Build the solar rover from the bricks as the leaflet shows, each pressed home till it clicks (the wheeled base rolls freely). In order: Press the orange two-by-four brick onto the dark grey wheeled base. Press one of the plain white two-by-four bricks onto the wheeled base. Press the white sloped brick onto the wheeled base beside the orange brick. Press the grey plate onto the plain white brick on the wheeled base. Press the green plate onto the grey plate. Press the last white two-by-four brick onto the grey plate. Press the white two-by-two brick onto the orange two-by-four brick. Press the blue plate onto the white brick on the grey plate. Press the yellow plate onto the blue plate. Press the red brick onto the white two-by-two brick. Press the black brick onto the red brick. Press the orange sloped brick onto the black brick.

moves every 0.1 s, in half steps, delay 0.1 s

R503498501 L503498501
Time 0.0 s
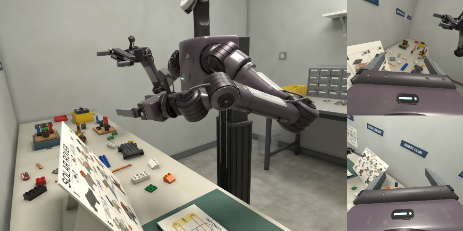C514 R425494503454507411419457539110e475544612 L466531416421507561560484579110e588544408

R503494501 L503494501
R503482501e500484500 L501482502e499482498
R503466503e502468499 L501464502e499464498
R503452503e498454501 L503452503e497458499
R503448501e492450502 L503448503e497458497
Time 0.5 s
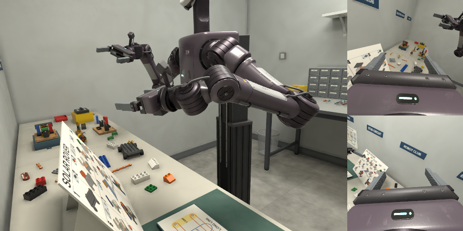C514 R425489503454507411418457538110e475539612 L465525416421507561560484579110e588540408

R501452502e494454500 L503452501e499458496
R501460502e500460500 L502458499e499458498
R503460501e502460499 L503460501e499458498
R503460503e502462499 L501460502e499458498
R503470503e508472498 L503470501e500460500
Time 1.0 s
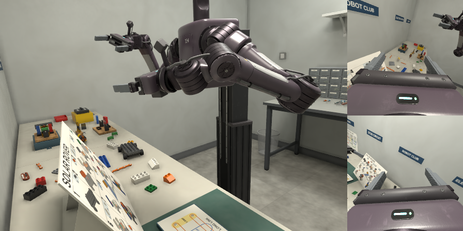C514 R425476503454507411418457538110e474527612 L466513416421507561560484579110e587528408

R503486501e510486497 L503486501e501476502
hold
hold
hold
hold
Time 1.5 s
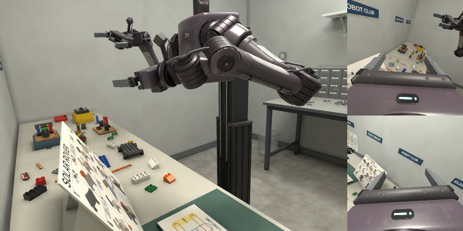C514 R425474503454507411418457538110e476523612 L466510416421507561560484579110e588523408

R498516507503498497476
R492536509506498492500
R487554511507496489500
R483568514510496486500
R480582517513496483500
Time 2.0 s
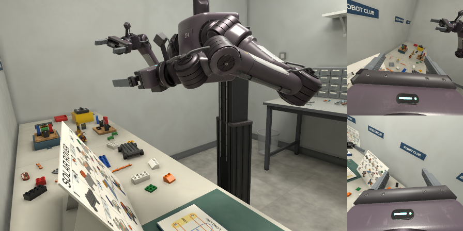C514 R423483504457514411415460534086e479524612 L466510416421507561560484579110e588523408

R478590517515494482500
R476594518515494482500
R476594518515494482500e504496507
R476592518518494484500e496492506
R478590517518494484500
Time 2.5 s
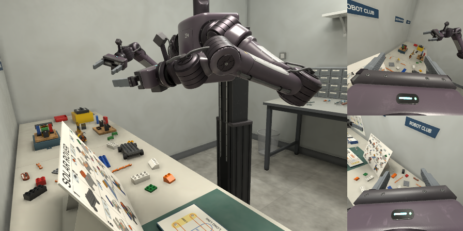C514 R416509509466534412407471525086e483525615 L466510416421507561560484579110e588523408

R480582517515494487500
R486570515513496487500
R489554512512498490500
R492538509508498493500
R496520506505498496500
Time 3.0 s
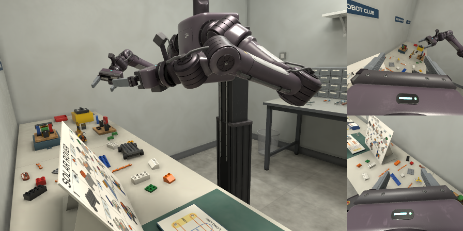C514 R411529512475548416404480517086e481522616 L465510416421507561560484579110e588523408

hold
hold
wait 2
R503498501
R505496503
hold
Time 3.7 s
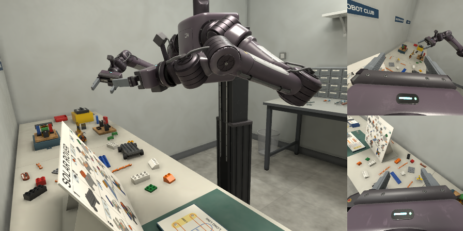C514 R411530513476550417403480516086e480521616 L466510416421507561560484579110e588523408

hold
hold
hold
B501499506
B502498518
B504496531
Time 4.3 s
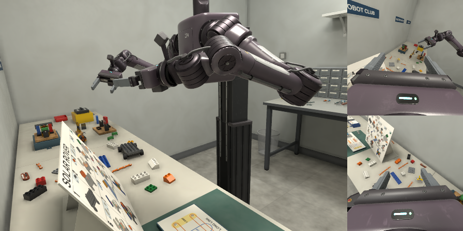C514 R411530511477550416403480515086e479521616 L467510415420507560559484579110e588523408

B505494542
B507493551
B508492559
B508491566
B509490572
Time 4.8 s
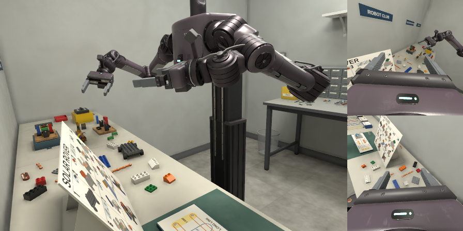C514 R408530488493550413402480496086e459521605 L482510404410507544542484589110e601523419

B510490574
B510490574
B509491573
B509491569
B508492564
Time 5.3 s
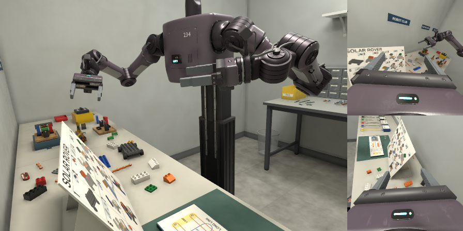C514 R414530454518550415407480469086e429521580 L507510394402507517516484597110e618523442

B507493556
B506494547
B505495536
B503496525
B501498512
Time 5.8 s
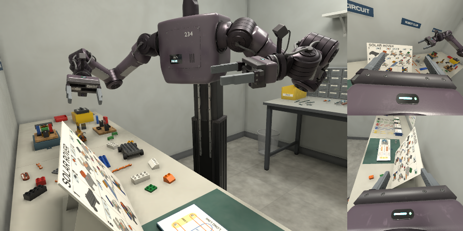C514 R423530433533550420414480452086e413521558 L526510391400507499497484599110e626523460

hold
hold
hold
hold
hold
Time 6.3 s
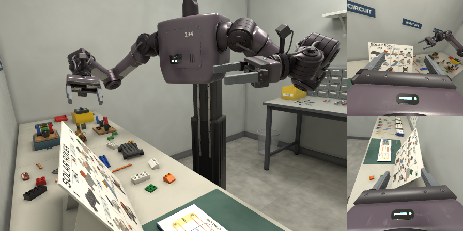C514 R423530432534550420415480451086e412521556 L527510392400507497496484599110e626523463

hold
hold
hold
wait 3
R494518502504500501500
R488540502506498500500
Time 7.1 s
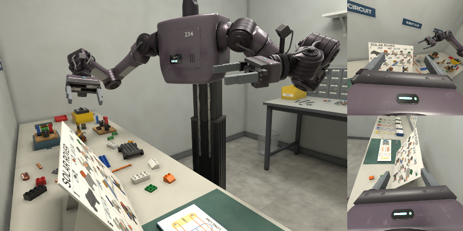C514 R423530432534550420415480451086e412521556 L527510391400507497496484599110e626523462

R483558499511496501500
R479572498513496500500
R472584498515496501500
R472594498517496501500
R472596498517496501500e498516461
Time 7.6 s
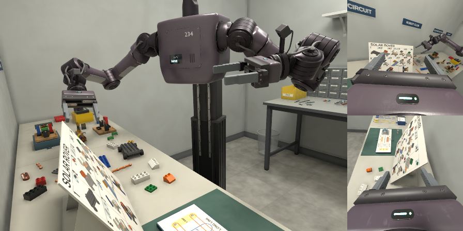C514 R418547431536558427417486447086e410521552 L527510391400507497496484599110e626523462

R470598499520496502500e500518454
R471596501520496502500
R473594500518496503500
R475594500518496503500
R477588499516496503500
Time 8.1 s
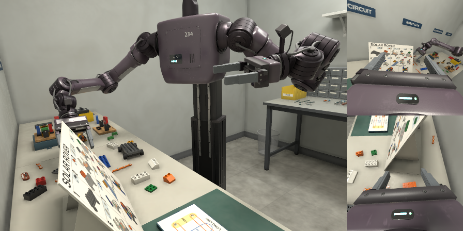C514 R410575430539570440419495442086e410524540 L527510391400507497496484599110e626523463

R482574502514496504500
R488560502511498503500
R494542502
R499528503
R499512504
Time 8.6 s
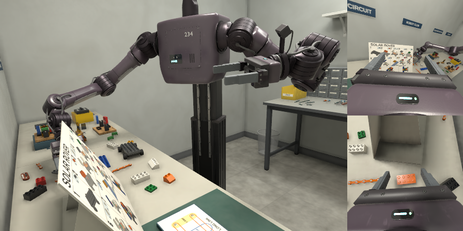C514 R405594430539577450421500439086e410526530 L527510391400507497496484599110e626523463

R501502502
hold
hold
hold
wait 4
R498516507500494500500
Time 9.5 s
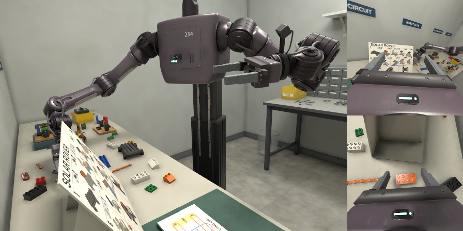C514 R405596430539577450421500439086e410526529 L527510391400507497496484599110e626523463

R495532512500490500500e495492477
R498534507e491488480
R497528503e495492485
R501516504e498496492
Re498500494
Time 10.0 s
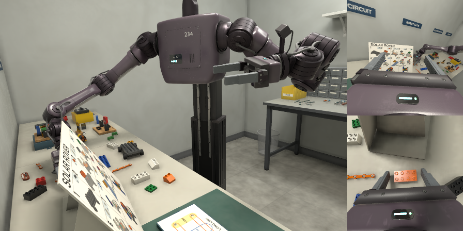C514 R404603431541577451424500435086e409525526 L527510391400507497496484599110e626523463

R501500504
hold
hold
hold
R501498502500498500460
R501498502500498500460
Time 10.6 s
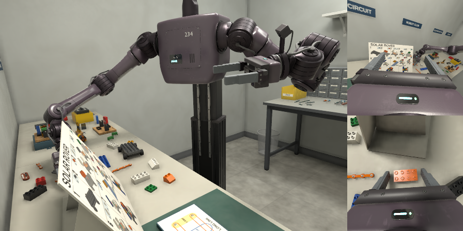C514 R404604431541577451424500436086e409525526 L527510391400507497496484599110e626523463

R501498502500500500460
hold
hold
R501498502500500500460
R501498502500500500460
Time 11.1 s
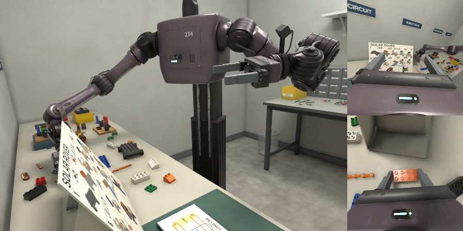C514 R404604431541577452424500435063e409524526 L527510391400507497496484599110e626523463

R501498502500500500490
R501486502500500500490
R503466501500500500490e488484510
R503448501500510500500e484478530
R504434501500524500500
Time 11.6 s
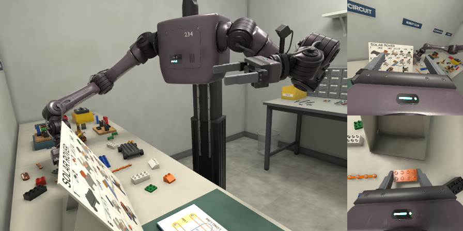C514 R404599431541577451423500436062e408523527 L527510391400507497496484599110e626523463

R509430503500534500500
R516430503498536501500
R525432505498536501500
R533436504499538498500
R542446506499538498500
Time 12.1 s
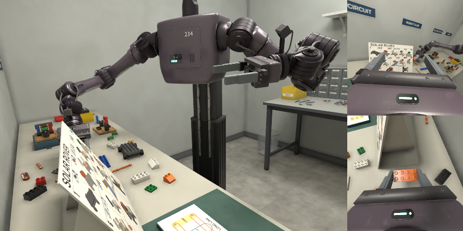C514 R409581431523577441407500464062e407519544 L527510392400507497496484599110e626523463

R549454509500536500500
R554462512500536500500
R559470513500536500500
R564480515500536500500
R566486515500536500500
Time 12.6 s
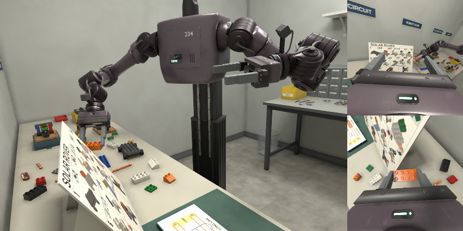C514 R423570434501578437400500499062e408517552 L527510391400507497496484599110e626523463

R564488515500538500500
R564490515500538500500e530554476
R557490515500532500500e536558469
R549492514500528500500
R533494511500520500500
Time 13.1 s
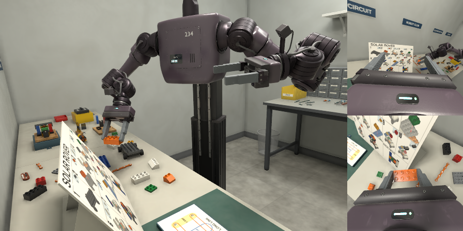C514 R440567437480577440405500532062e415528548 L527510391400507497496484599110e626523462

hold
R501500504
hold
hold
hold
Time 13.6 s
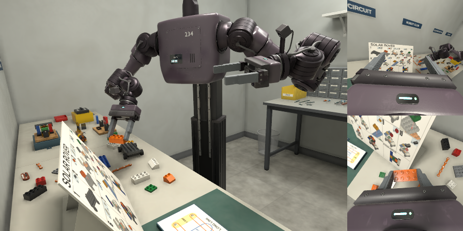C514 R443567438476577441407500538062e419534545 L527510391400507497496484599110e626523462

B500500499
B496499491
B489497477
B482496462
R499496509498500501500 B476495449
B472494439
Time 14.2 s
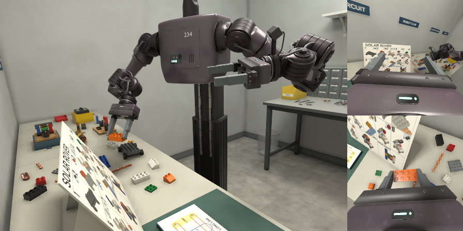C514 R440567447473578443410500544062e422533556 L520510395400507504503484599110e624523461

R501498504 B469493433
B469494432
B470494435
B474495443
B479496454
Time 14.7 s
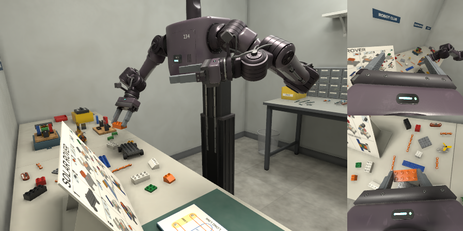C514 R433566487459577451424500565062e442533596 L497510417404507529527484595110e614523453

B485497466
B492498482
hold
hold
hold
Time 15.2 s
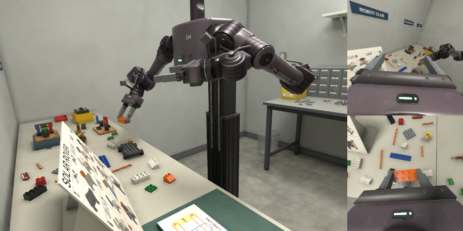C514 R433566505454577456431500572062e454533612 L490510427408507539537484591110e609523451

hold
hold
hold
hold
hold
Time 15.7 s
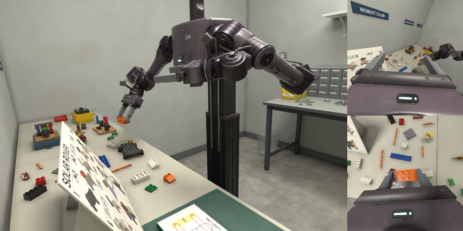C514 R433566504454577456431500572062e454533611 L490510427408507539537484591110e610523451

hold
hold
hold
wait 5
R499500504
hold
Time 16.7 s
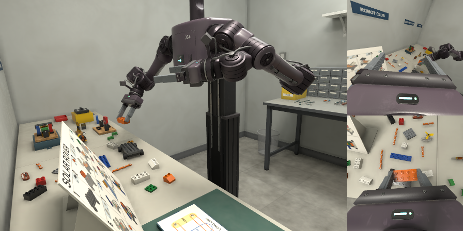C514 R433567504454577456431500572062e454533611 L490510427408507539537484591110e610523451

R501500502
hold
hold
R511512501500506500500
R522526497500510500500
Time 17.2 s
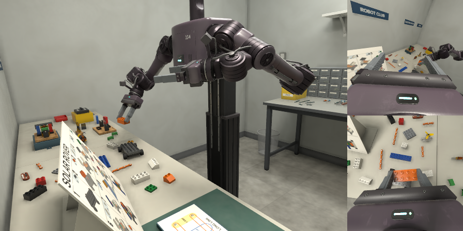C514 R433567504454577456431500573062e453533612 L490510427408507539537484591110e610523451

R528534495498514501500
R530540497498516501500
R533546498500518500500
R535552499499520498500
R537552499499518498500
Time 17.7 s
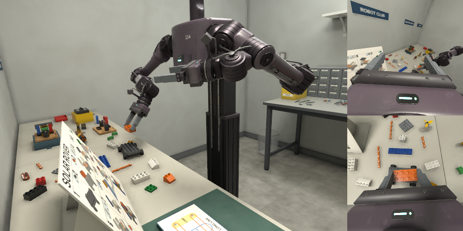C514 R441578502448577464444500583062e442524608 L490510427408507538537484592110e610523451

R534548500500516500500
R527542500500512500500
R515532501500506500500
R508522504
hold
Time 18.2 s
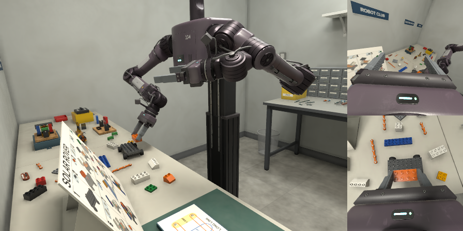C514 R447589501443577470453500588062e434522593 L490510427408507539537484591110e610523451

R501502504
hold
hold
hold
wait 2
R492500494510500505500
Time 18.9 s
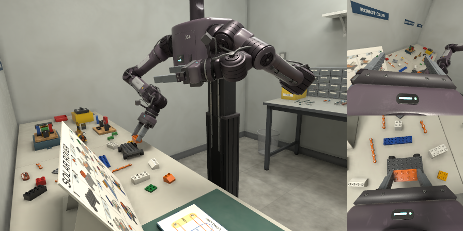C514 R447590502444577470453500588062e434521592 L490510427408507539537484591110e610523451

R483498487518500509500
R477498482523500512500
R473498481523500514500
R476502485523500512500
R481506487518500509500
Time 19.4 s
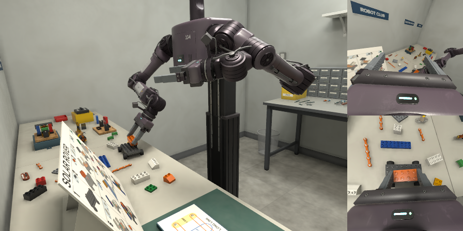C514 R441590497437576484454480586062e441531588 L490510427408507539537484591110e610523451

R489508493510500505500
R496510499
R500510500
R501508502
hold
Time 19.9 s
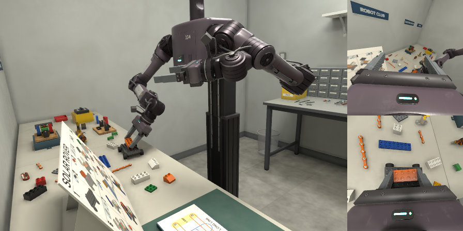C514 R439593495434575489455472585062e443534583 L490510427408507539537484591110e610523451

R499500504
R499500504
R498500507
R498502507
R499504504497500499500
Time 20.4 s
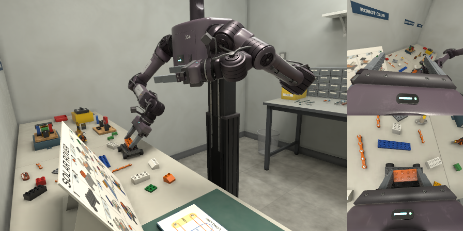C514 R438594496434575489455472585062e442534583 L490510427408507539537484591110e610523451

R498506507487500494500
R497510509475500487500
R497512511469500483500
R499512511472498484500
R501514508482498489500
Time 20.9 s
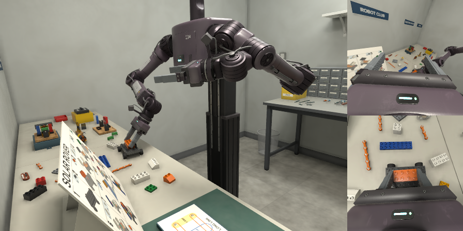C514 R438595497442577475453494588062e438528590 L490510427408507539537484591110e610523451

R499516504e501498508
R499524504e506510500
R499530504501500497500e500502494
R498532507e504504499
R497530509504500494500e508510506
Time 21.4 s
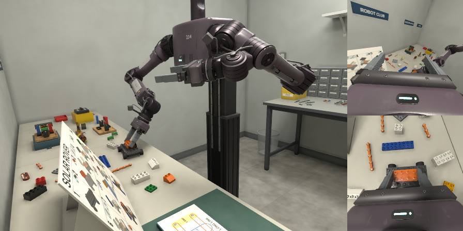C514 R438595496443577470453500588062e435524592 L490510427408507539537484591110e610523451

R497522511503500495500e506508504
R499512509501500497500e502504506
R500510506
hold
hold
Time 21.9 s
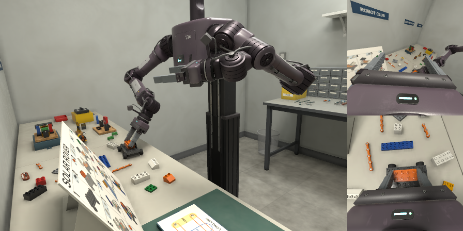C514 R438595497444577470453500588062e435524592 L490510427408507539537484591110e609523451

hold
hold
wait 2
R501502504
R499496504
R501490504500500500500
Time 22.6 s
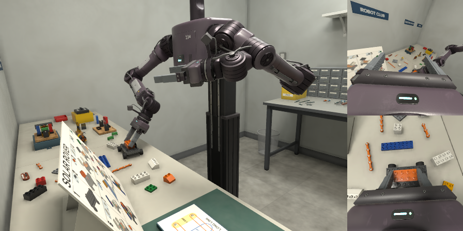C514 R438595497444577470453500588062e436524593 L490510427408507539537484591110e610523451

R503488503
R501492502
hold
hold
hold
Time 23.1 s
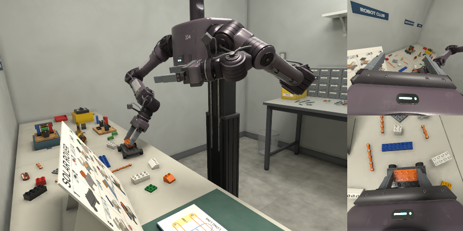C514 R438593497444577470453500588062e436524594 L490510427408507539537484591110e610523451

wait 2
R501498504487500494500
R501494504472500486500
R500494506467500483500
R498494507470502484500
R497496509480502490500
